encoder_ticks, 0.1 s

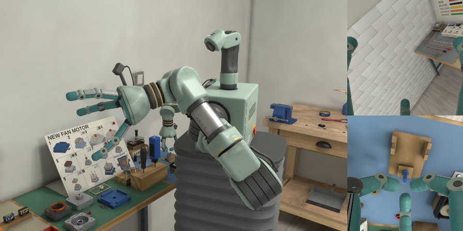R joints 80 66 -106 94 -118 77 44, 444 -438 61, 0 0 -100, -81 59 0, 16, tips 0 -16 133, 14 8 133, -14 8 133. L joints 101 127 -44 134 -135 95 -78, 204 619 565, 74 60 -29, 63 -77 0, 142, tips 0 82 147, 71 -41 147, -71 -41 147. Torso joints 450. Base. Camera -250 1225 793, 35 -89 -28, -93 -37 0
2958,2800,843,3121,704,2923,2553,16,0,-16,133,14,8,133,-14,8,133,3196,3498,1542,3576,510,3129,1164,142,0,82,147,71,-41,147,-71,-41,147,450,0,0,2048

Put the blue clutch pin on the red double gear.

2945,2795,844,3115,703,2909,2560,17,0,-17,133,14,8,133,-14,9,133,3197,3498,1542,3576,510,3129,1163,142,0,82,147,71,-41,147,-71,-41,147,450,0,0,2048
